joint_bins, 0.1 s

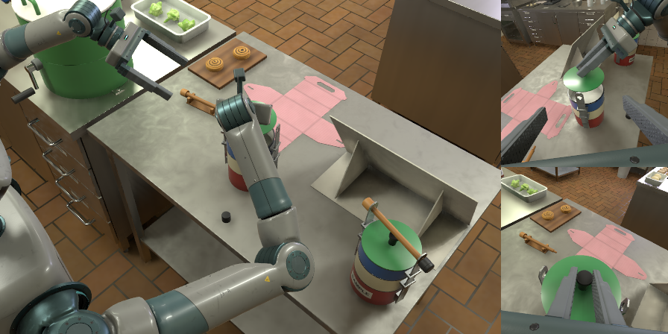R joints 71 10 -53 99 -135 83 31, 727 108 275, 59 49 -64, 63 -77 -1, 25. L joints 72 70 -48 119 -79 59 -3, 599 265 349, 51 -65 -56, -78 -62 0, 128. Torso joints 724. Base. Camera 103 -625 1163, 42 50 -76, 77 -64 1

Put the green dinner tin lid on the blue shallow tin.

124 129 126 128 125 125 128 0 128 128 128 128 128 128 128 255 128 128 128 128
